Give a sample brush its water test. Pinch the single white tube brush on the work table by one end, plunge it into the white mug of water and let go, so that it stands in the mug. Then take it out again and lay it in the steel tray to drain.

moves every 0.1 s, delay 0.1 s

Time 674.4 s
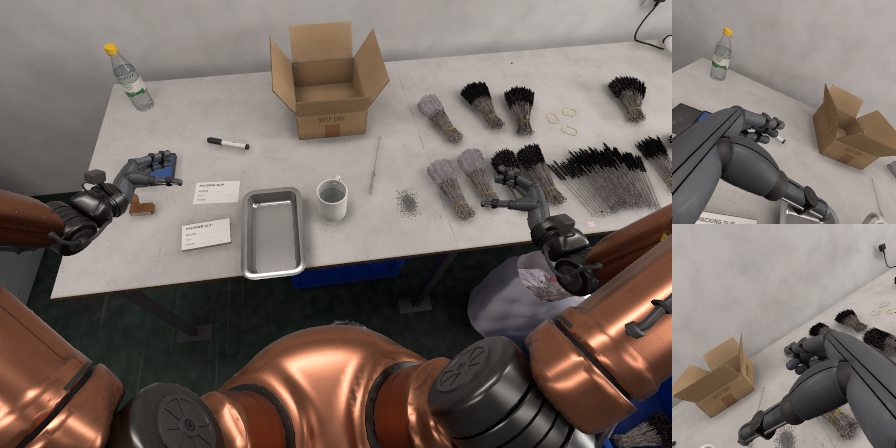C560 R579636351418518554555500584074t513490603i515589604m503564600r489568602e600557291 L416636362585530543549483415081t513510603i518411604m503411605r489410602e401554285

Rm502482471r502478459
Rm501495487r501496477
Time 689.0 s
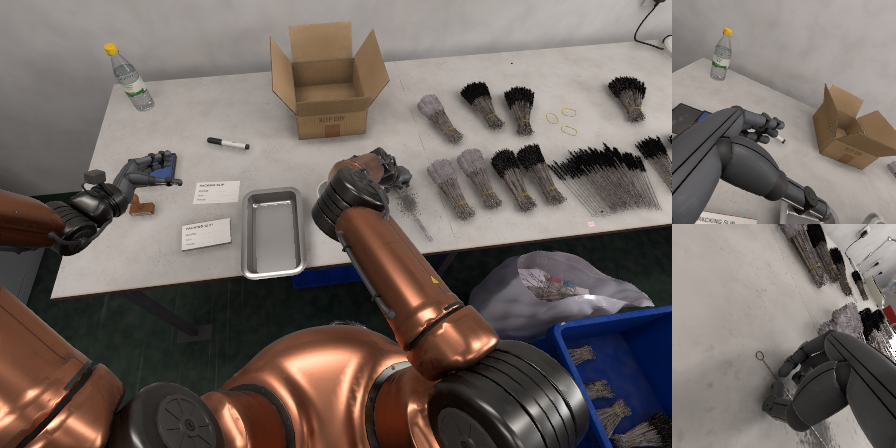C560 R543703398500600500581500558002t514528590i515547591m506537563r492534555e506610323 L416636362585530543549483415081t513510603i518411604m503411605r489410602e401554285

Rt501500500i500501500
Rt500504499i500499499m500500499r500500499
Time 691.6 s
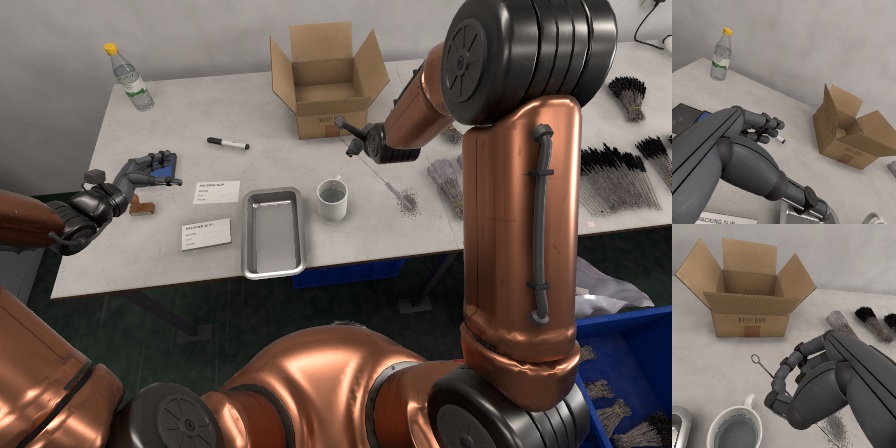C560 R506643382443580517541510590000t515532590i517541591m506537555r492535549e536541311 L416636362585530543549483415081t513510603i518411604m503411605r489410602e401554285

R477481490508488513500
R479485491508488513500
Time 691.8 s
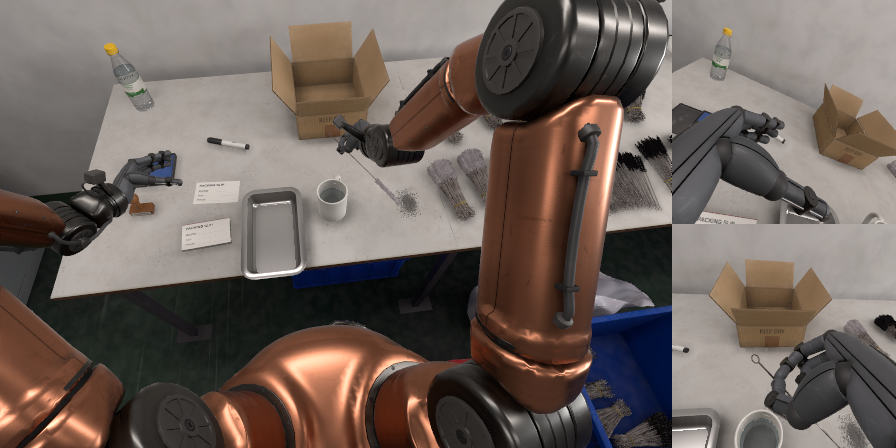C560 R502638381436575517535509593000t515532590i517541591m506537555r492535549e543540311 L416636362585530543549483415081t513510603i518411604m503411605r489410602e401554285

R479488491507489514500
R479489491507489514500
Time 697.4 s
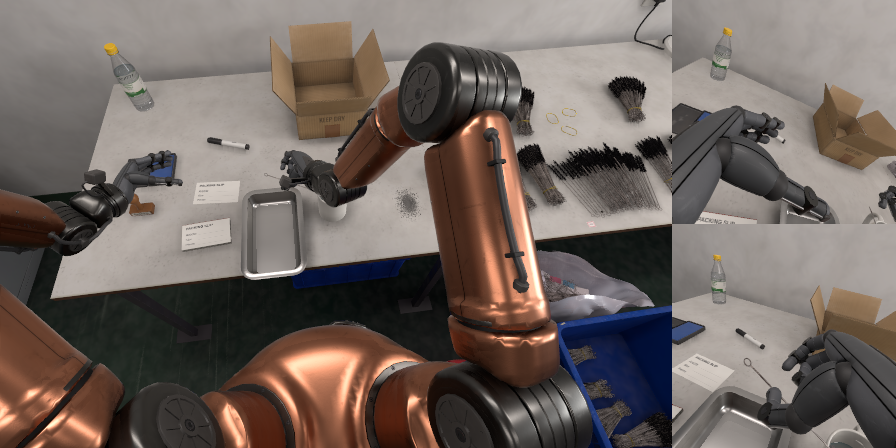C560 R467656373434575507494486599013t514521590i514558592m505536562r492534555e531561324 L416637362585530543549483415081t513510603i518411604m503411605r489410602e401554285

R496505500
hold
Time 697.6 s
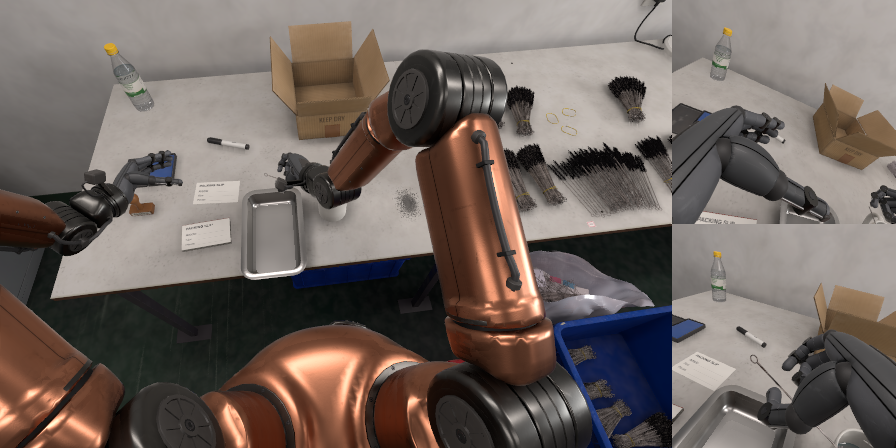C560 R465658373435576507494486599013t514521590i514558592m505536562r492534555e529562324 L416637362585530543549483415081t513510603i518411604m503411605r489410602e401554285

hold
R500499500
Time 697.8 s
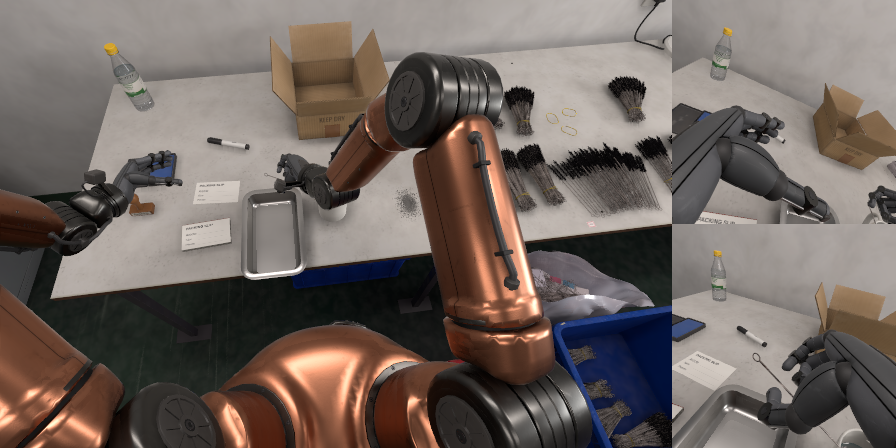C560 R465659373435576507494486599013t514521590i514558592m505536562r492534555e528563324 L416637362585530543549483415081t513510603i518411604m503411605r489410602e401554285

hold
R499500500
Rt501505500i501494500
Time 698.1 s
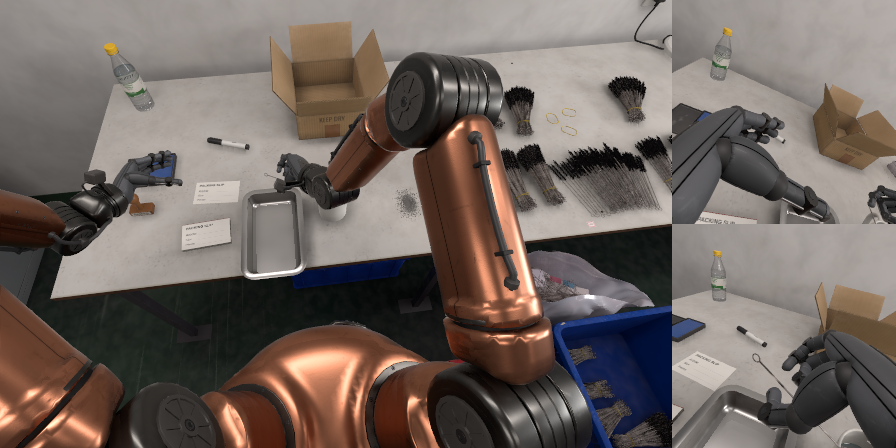C560 R465659373435576507494486599013t514521590i514558592m505536562r492534555e528563324 L416637362585530543549483415081t513510603i518411604m503411605r489410602e401554285

hold
hold
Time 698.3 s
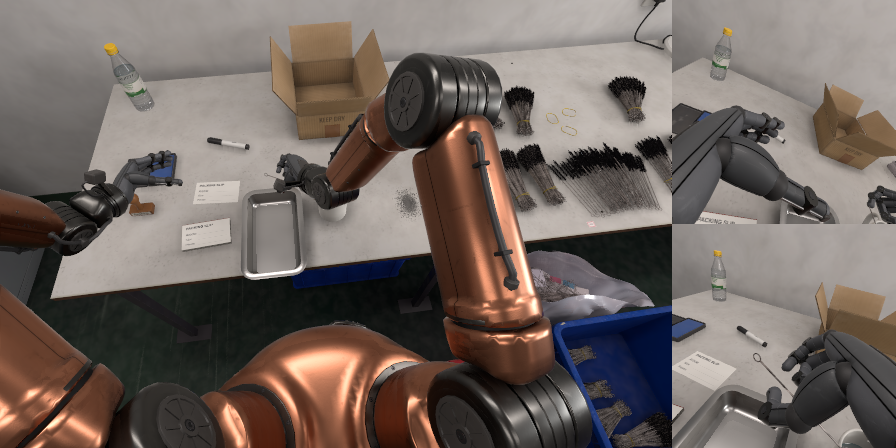C560 R465659373435576507494486599011t514523591i514556592m505536562r492534555e528563324 L416637362585530543549483415081t513510603i518411604m503411605r489410602e401554285

Ri501494500
Rt500501500i501494500
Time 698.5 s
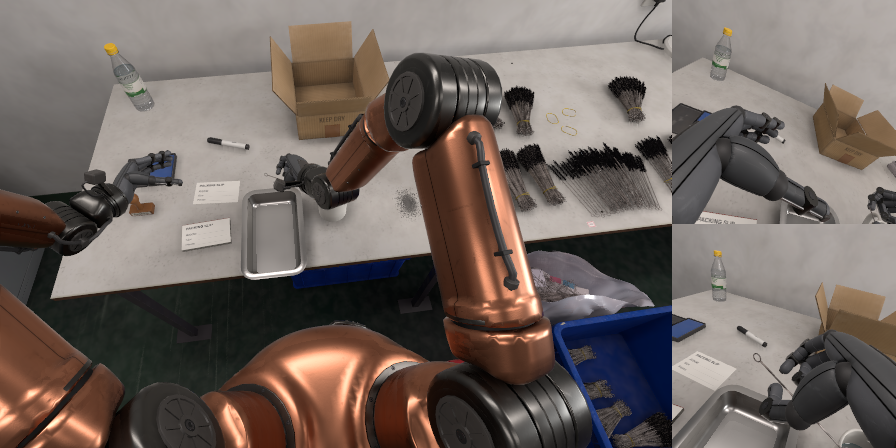C560 R465659373435576507494486599006t515525591i515553592m505536562r492534555e528563324 L416637362585530543549483415081t513510603i518411604m503411605r489410602e401554285

Rt500501500
Rt499502500i500494499
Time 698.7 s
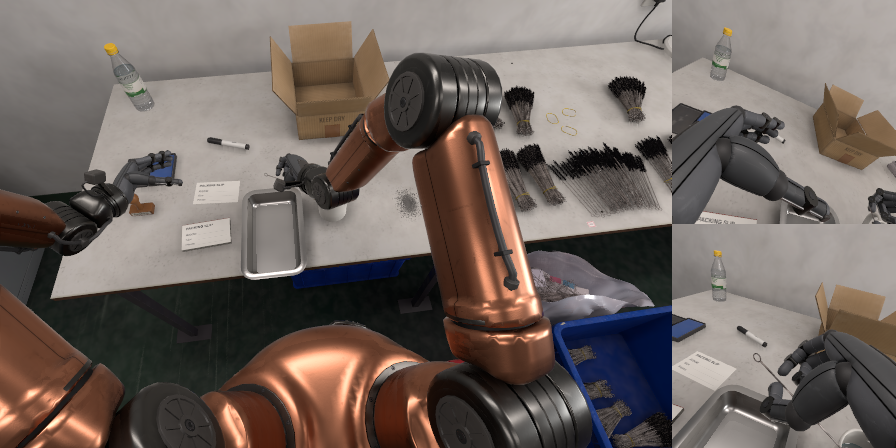C560 R465659373435576507494486599004t515526591i516550592m505536562r492534555e528563324 L416637362585530543549483415081t513510603i518411604m503411605r489410602e401554285

Rt499503500i500494499
Rt500504500
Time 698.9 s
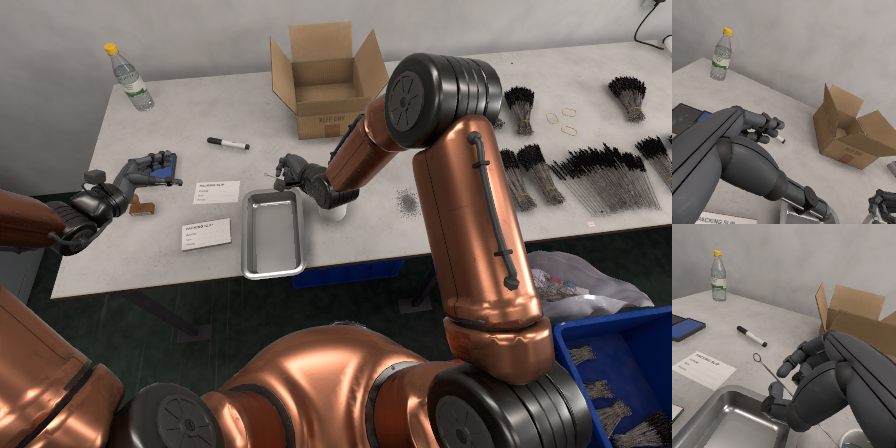C560 R465659373435576507494486599001t515527591i516546592m505536562r492534555e528563324 L416637362585530543549483415081t513510603i518411604m503411605r489410602e401554285

Rt500504500
Rt500505500
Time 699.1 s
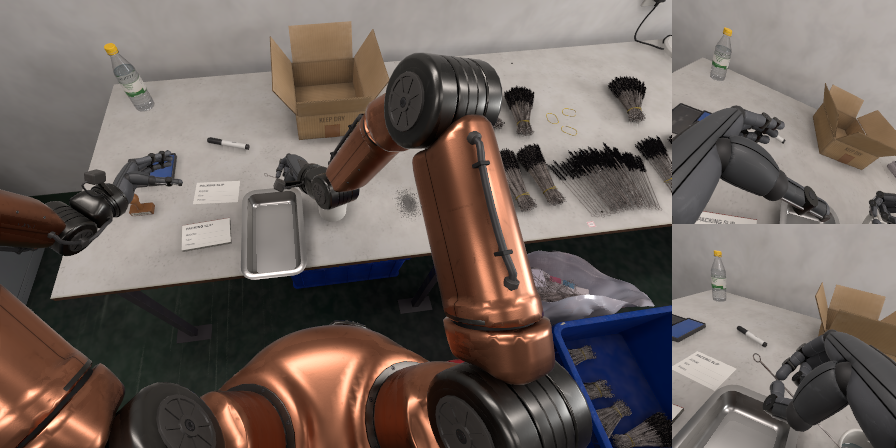C560 R465659373435576507494486599000t514529591i516543592m505536562r492534555e528563324 L416637362585530543549483415081t513510603i518411604m503411605r489410602e401554285

Rt500505500
Rt500500499
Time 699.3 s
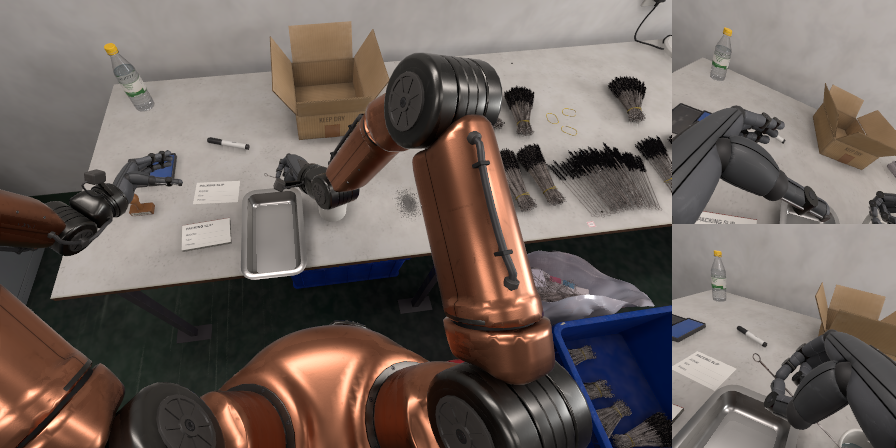C560 R465659373435576507494486599000t514531591i516543592m505536562r492534555e528563324 L416637362585530543549483415081t513510603i518411604m503411605r489410602e401554285

Rt501501498i501497498m500501499
Rt501502498i501495497m500500498r500500498
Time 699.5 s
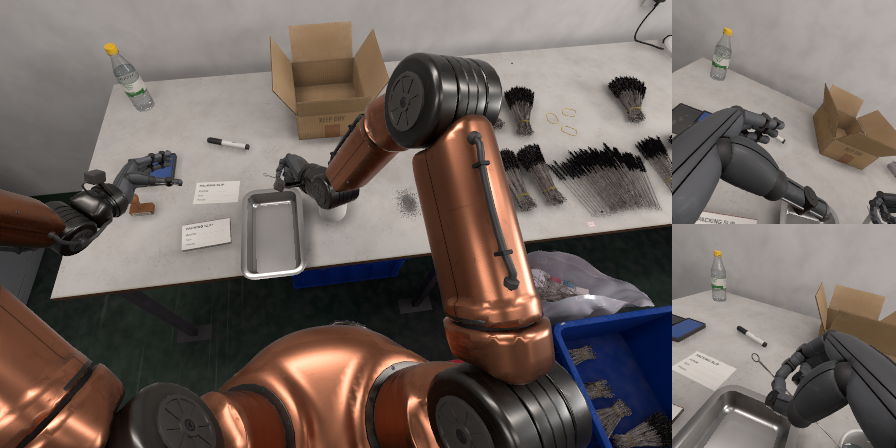C560 R465659373435576507494486599000t514532591i516543592m505536562r492534555e528563324 L416637362585530543549483415081t513510603i518411604m503411605r489410602e401554285

R500498500t501504498i501495497m500500497
R498490499499500501500t500505498r500500497
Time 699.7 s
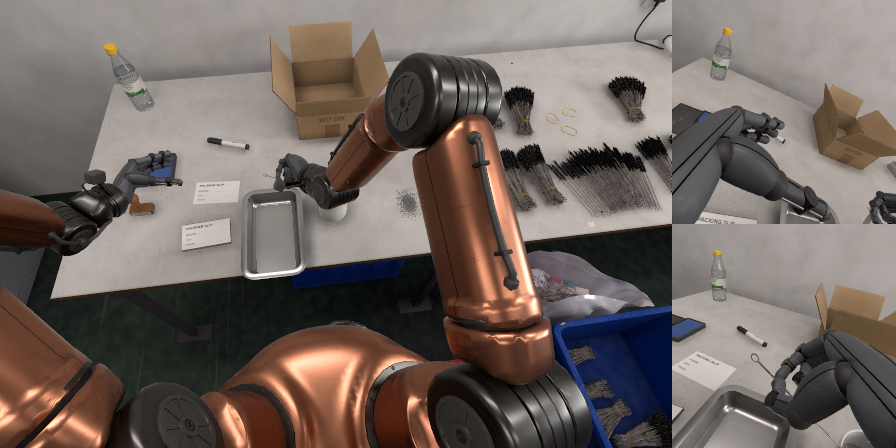C560 R465659373435576507494486599000t515532590i516542591m505537561r492534555e528563324 L416637362585530543549483415081t513510603i518411604m503411605r489410602e401554285

R496480498499500502500m500500497
R494471497500499502500r500500498
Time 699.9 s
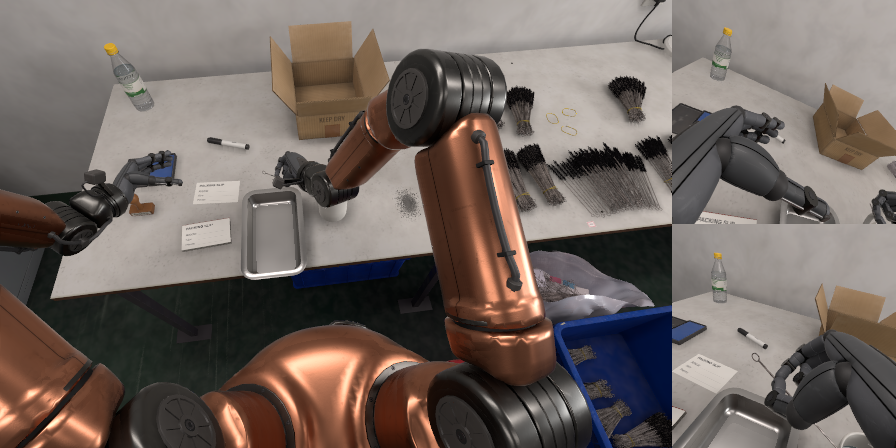C560 R464656373434575506494487599000t515532590i516542591m505536559r492534553e529562324 L416637362585530543549483415081t513510603i518411604m503411605r489410602e401554285

R492464494502497502500m500500497r500500498
R488461488504494500500r500500498
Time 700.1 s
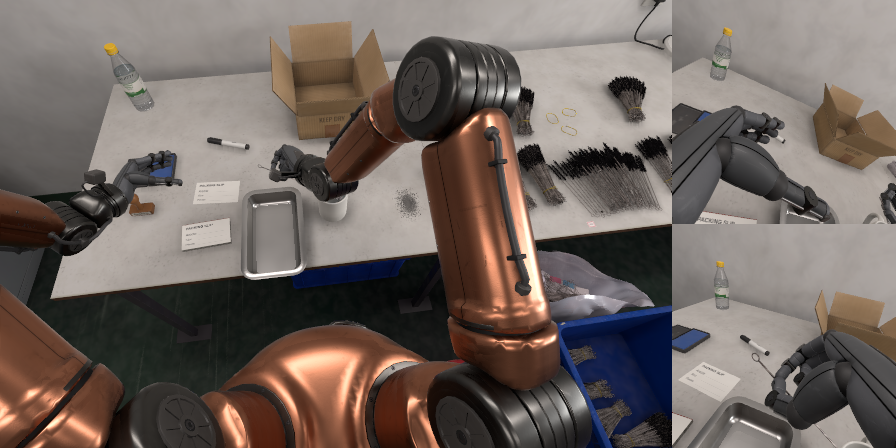C560 R463649372433574506493486599000t515532590i516542591m505536558r492534552e530558322 L416637362585530543549483415081t513510603i518411604m503411605r489410602e401554285

R485464482506491499500
R485480478507488498500m500500497r500500498
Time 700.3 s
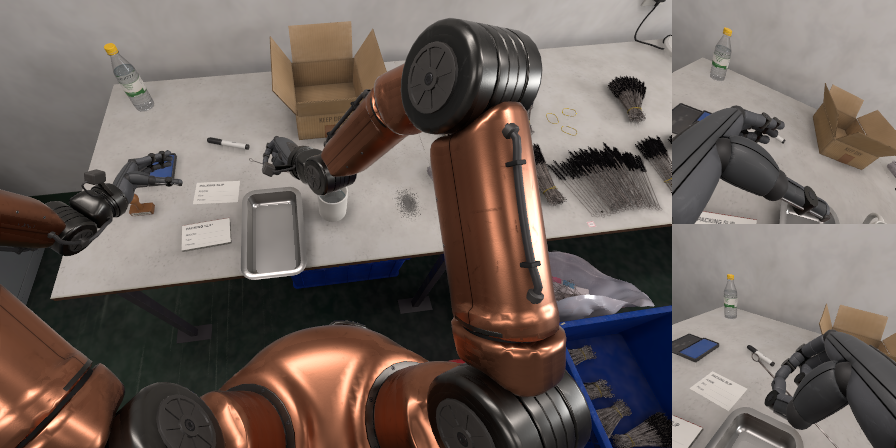C560 R461642370433574506490483598000t515532590i516542591m505536557r492534551e531552319 L416637362585530543549483415081t513510603i518411604m503411605r489410602e401554285

R486496476508485497500
R487506476509485497500e493504501
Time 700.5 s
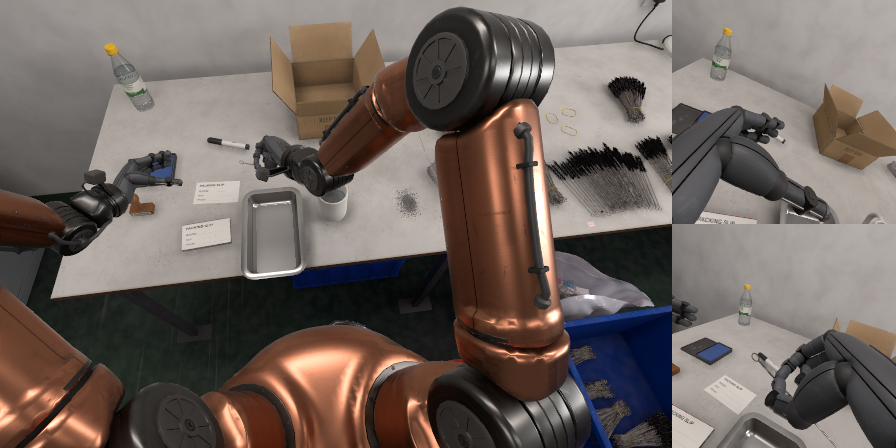C560 R457637364434575503478477595000t515532590i516542591m505536555r492534549e531548316 L416636362585530543549483415081t513510603i518411604m503411605r489410602e401554285

R488511476509485498500m500501499r500501498e492508504
R488514476509485498500e492511506
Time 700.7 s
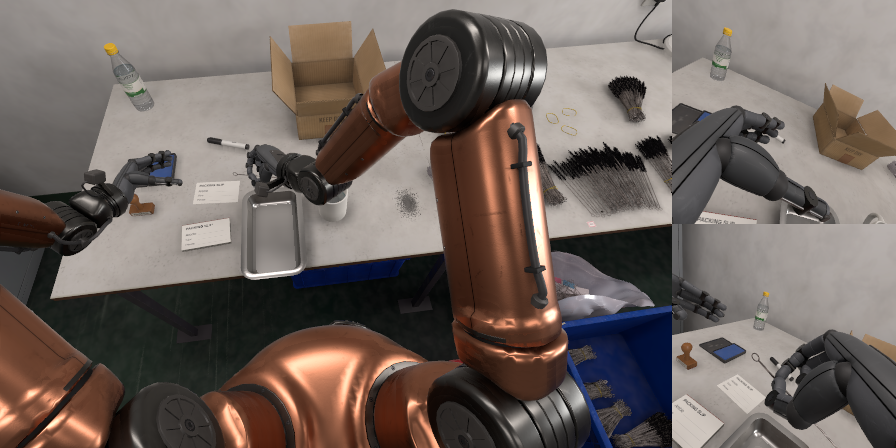C560 R454639359435576501467471590000t515532590i516542591m505536554r492534549e530549316 L416636362585530543549483415081t513510603i518411604m503411605r489410602e401554285

R490516477509485498500e492512507
R492519479509485497500
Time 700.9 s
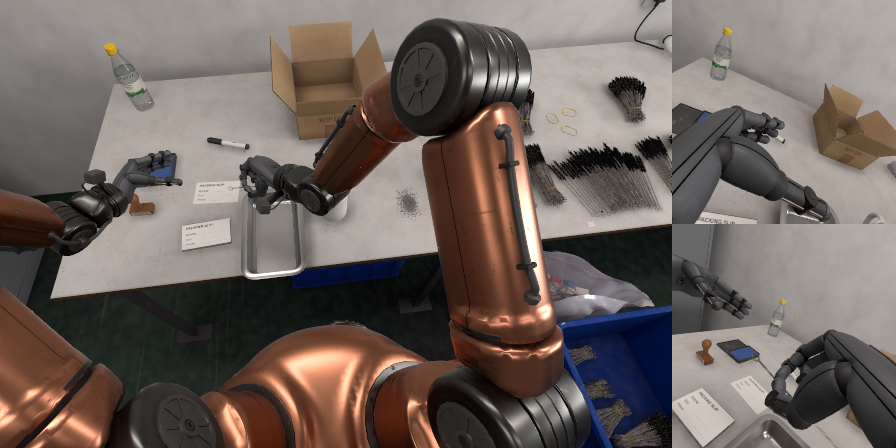C560 R451642353437577499456465583000t515532590i516542591m505537553r492535547e528551318 L416636362585530543549483415081t513510603i518411604m503411605r489410602e401554285

R495522480509485497500m500501499r500501499
R497525481509485498500
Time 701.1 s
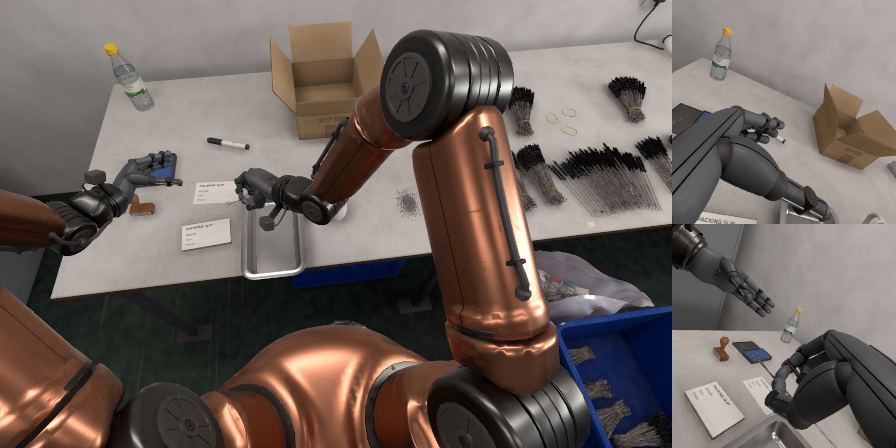C560 R450647349439579497446461575000t515532590i516542591m505537553r492535547e526554319 L416637362585530543549483415081t513510603i518411604m503411605r489410602e401554285

R498528482509485498500
R499531483509485497500
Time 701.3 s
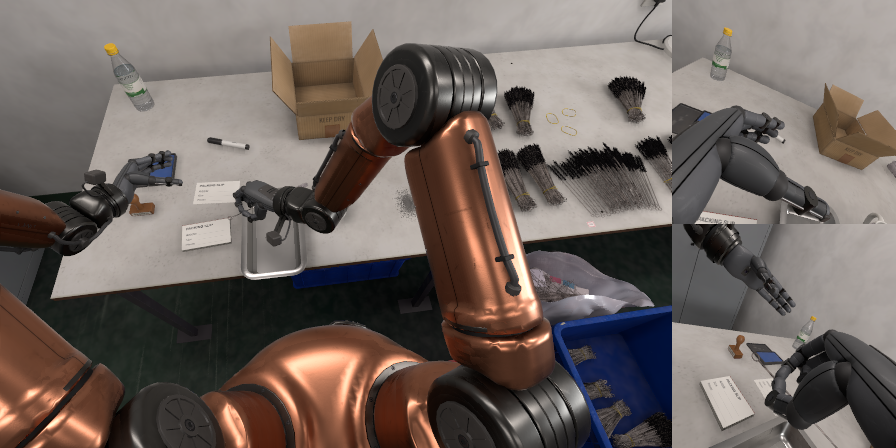C560 R449651346440580497440458568000t515532590i516542591m505538553r492536547e525558321 L416637362585530543549483415081t513510603i518411604m503411605r489410602e401555285

R501532484509486497500
R502529485508487498500
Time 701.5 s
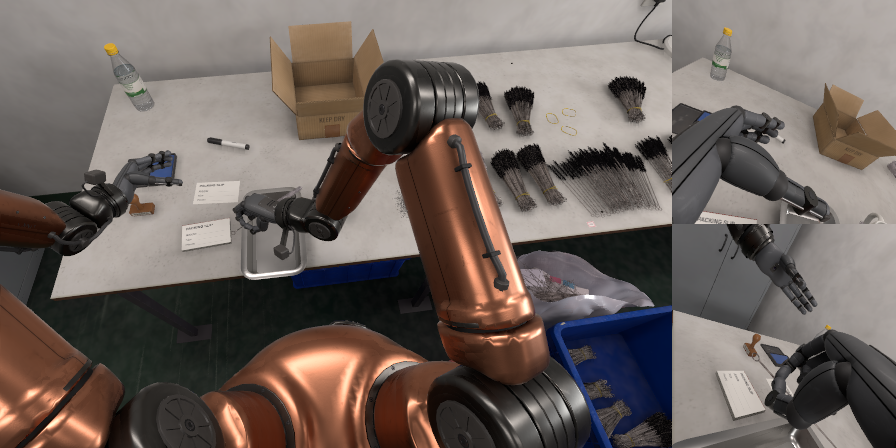C560 R449660341443582495430454555000t515532590i516542591m505538553r492536546e523564324 L416637362585530543549483415081t513510603i518411604m503411605r489410602e401555285

R501525487507488498500
R501519491505491498500e491514502
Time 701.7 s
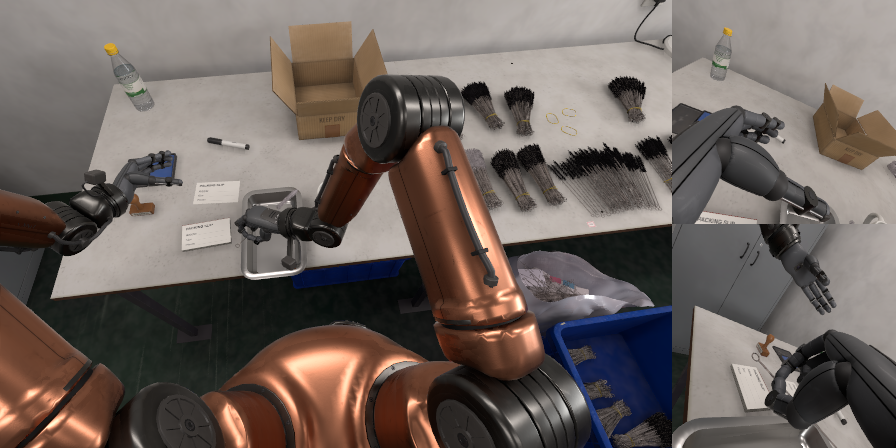C560 R449665338444583495426452547000t515532590i516542591m505538553r492536546e521569325 L416637362585530543549483415081t513510603i518411604m503411605r489410602e401555285

R501512494503495499500
R500506497502498500500
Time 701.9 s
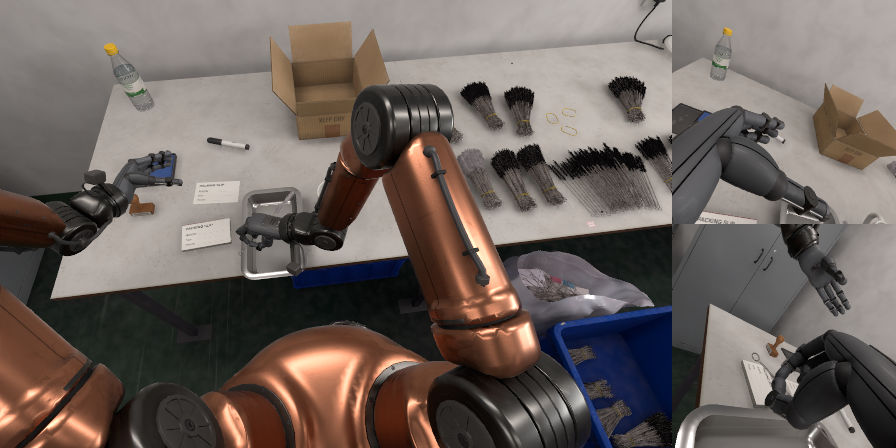C560 R449670336446584495421452539000t515532590i516542591m505538553r492536546e519573326 L416637362585530543549483415081t513510603i518411604m503411605r489410602e401555285

hold
R501500500
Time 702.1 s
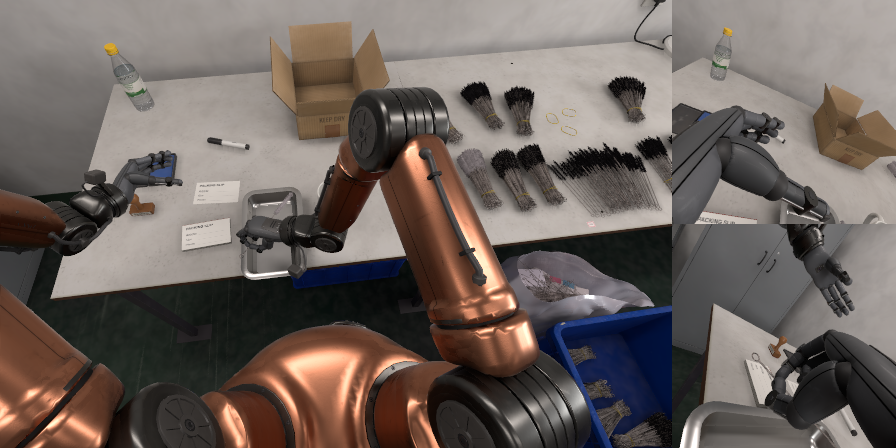C560 R449671336446584495421451537000t515532590i516542591m505538553r492536546e518574326 L416637362585530543549483415081t513510603i518411604m503411605r489410602e401554285

hold
R500501500
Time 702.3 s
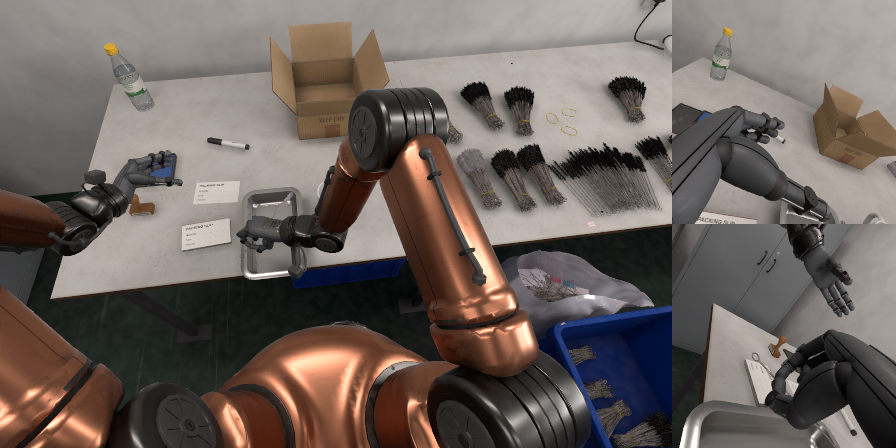C560 R450671336446584495421451537000t515532590i516542591m505538553r492536546e518574326 L416637362585530543549483415081t513510603i518411604m503411605r489410602e401554285

R500508500500498500500
R501516501501496500500
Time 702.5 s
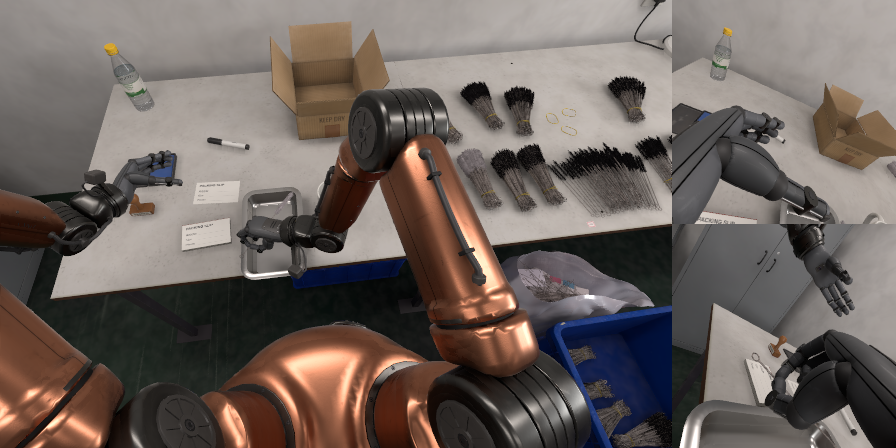C560 R449672336446584495421451537000t515532590i516542591m505538553r492536546e518574326 L416637362585530543549483415081t513510603i518411604m503411605r489410602e401555285

R502523502502495500500
R501527501503495501500
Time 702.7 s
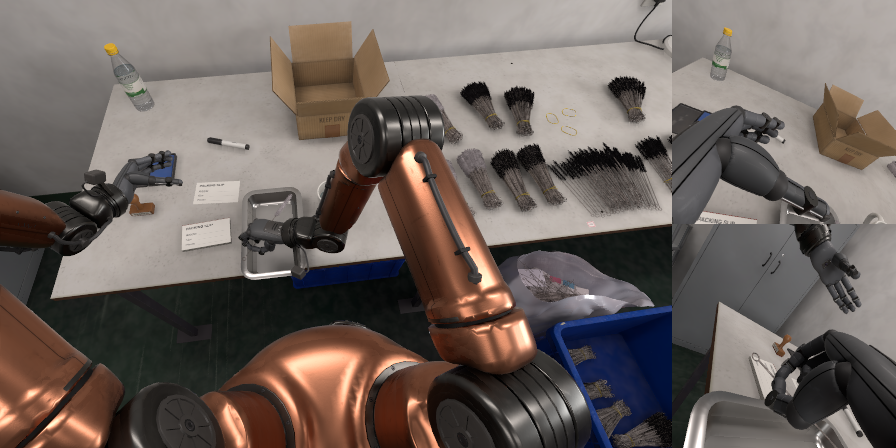C560 R450676336446584494420451534000t515532590i516542591m505538553r492536546e518578327 L416637362585530543549483415081t513510603i518411604m503411605r489410602e401555285

R501527501503495501500
R502524501503495500500
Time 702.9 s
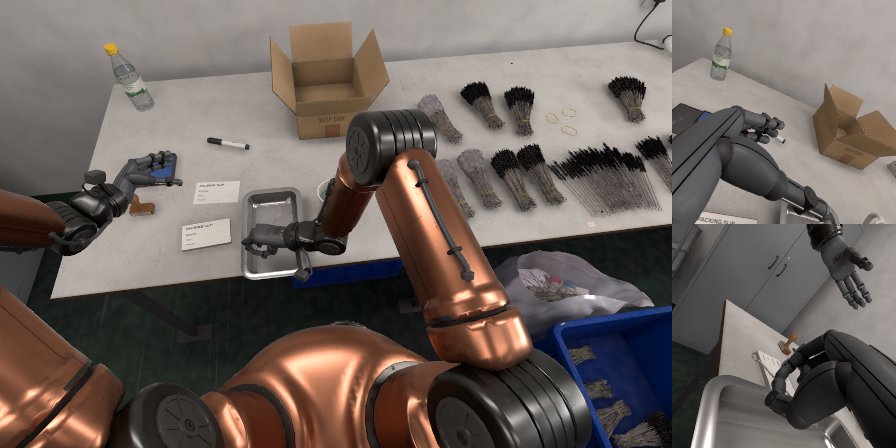C560 R450683336445584494419449529000t515532590i516542591m505538553r492536546e518584328 L416637362585530543549483415081t513510603i518411604m503411605r489410602e401555285

R502520502503497499500
R501516502503499499500
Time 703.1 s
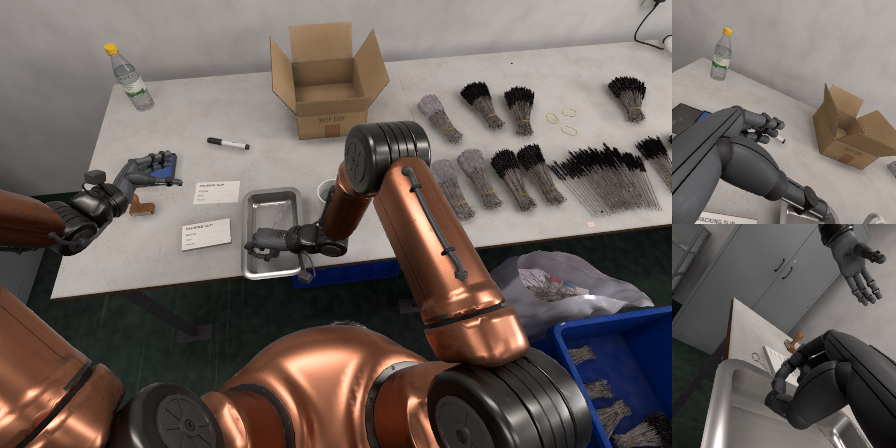C560 R450688337446584494418449525000t515532590i516542591m505538553r492536546e517589328 L416637362585530543549483415081t513510603i518411604m503411605r489410602e401554285

R500513501503499499500
R500511500503500499500t500503498i501496498
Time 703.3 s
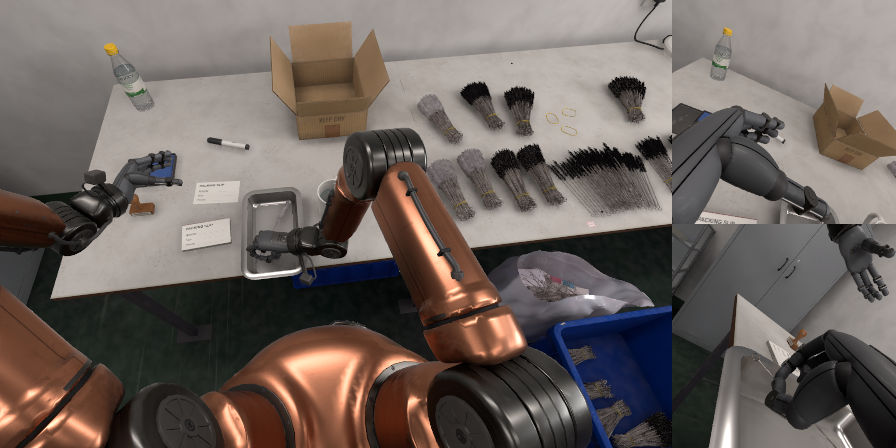C560 R450691337447584495417449524000t515532590i516542591m505538553r492536546e517593329 L416637362585530543549483415081t513510603i518411604m503411605r489410602e401554285

R501506500502500500500t500501499i500499499
Rt500499500i500501500
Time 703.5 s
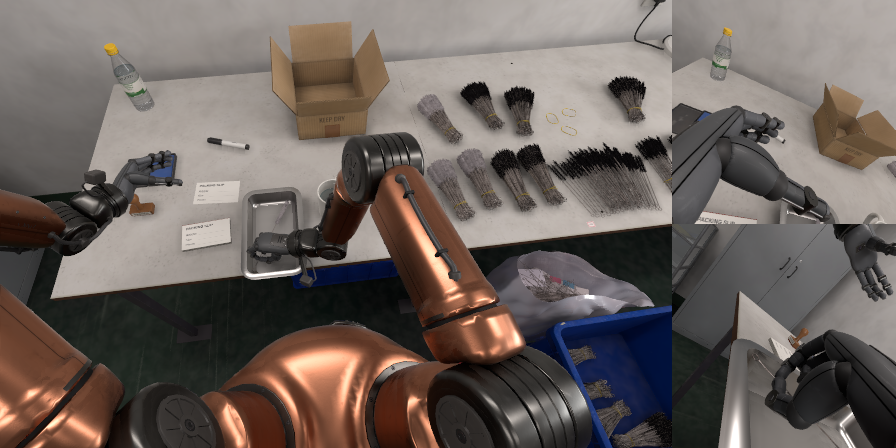C560 R450693338447585497417449523000t515532590i516542591m505538553r492536546e516595329 L416637362585530543549483415081t513510603i518411604m503411605r489410602e401555285

Rt500497500i499503500
Rt500494501i499506501
